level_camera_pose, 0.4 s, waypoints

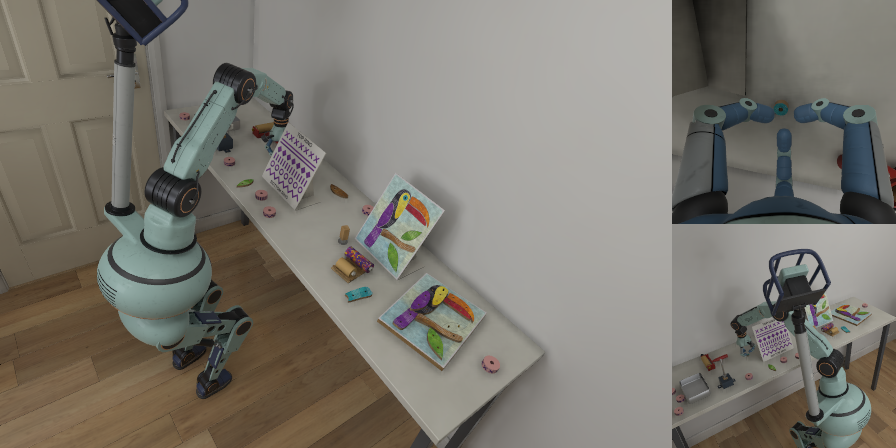R -87 954 1548, 8 100 -6, -33 8 94, 25, tips 0 -20 133, 18 10 133, -17 10 133. Base. Camera 981, 9 63 77, 99 -15 0
R478738637508600494467508594025t500500500i500500500m500500500 B500500500

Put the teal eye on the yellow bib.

R478746636508600494466508594025t500500501
